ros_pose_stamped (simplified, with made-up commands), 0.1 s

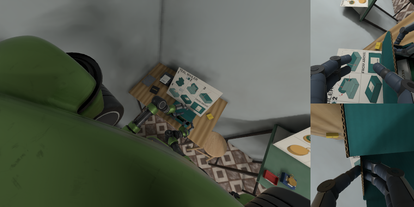R 437 -97 109, 98 -11 -16, 11 99 0, 0, tips 0 -8 145, 12 6 146, -12 6 146. L 431 -1 247, 58 -75 -31, -43 5 -90, 39, tips 0 28 145, 12 -28 147, -12 -28 147. Base. Camera 81 33 974, 35 22 -91, 53 -85 0
right_pose: {position: {x: 0.4373, y: -0.0971, z: 0.1086}, orientation: {x: 0.042, y: 0.761, z: -0.039, w: 0.646}}
right_gripper: {position: 0.0000}
right_thumb: {thumb_x: 0.0000, thumb_y: -0.0082, thumb_z: 0.1448}
right_index: {index_x: 0.0115, index_y: 0.0064, index_z: 0.1459}
right_middle: {middle_x: -0.0115, middle_y: 0.0056, middle_z: 0.1465}
left_pose: {position: {x: 0.4306, y: -0.0011, z: 0.2470}, orientation: {x: -0.380, y: 0.716, z: -0.577, w: 0.102}}
left_gripper: {position: 0.0393}
left_thumb: {thumb_x: 0.0000, thumb_y: 0.0285, thumb_z: 0.1448}
left_index: {index_x: 0.0115, index_y: -0.0279, index_z: 0.1466}
left_middle: {middle_x: -0.0115, middle_y: -0.0281, middle_z: 0.1468}
base: {forward: 0.0000, left: 0.0000, turn_left: 0.000}

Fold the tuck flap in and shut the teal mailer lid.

right_pose: {position: {x: 0.4381, y: -0.0973, z: 0.1072}, orientation: {x: 0.044, y: 0.764, z: -0.040, w: 0.642}}
right_thumb: {thumb_x: 0.0000, thumb_y: 0.0099, thumb_z: 0.1358}
right_index: {index_x: 0.0115, index_y: -0.0124, index_z: 0.1351}
right_middle: {middle_x: -0.0115, middle_y: -0.0088, middle_z: 0.1395}
left_pose: {position: {x: 0.4098, y: -0.0017, z: 0.2165}, orientation: {x: -0.290, y: 0.701, z: -0.636, w: 0.146}}
left_gripper: {position: 0.0403}
left_thumb: {thumb_x: 0.0000, thumb_y: 0.0295, thumb_z: 0.1450}
left_middle: {middle_x: -0.0115, middle_y: -0.0275, middle_z: 0.1467}
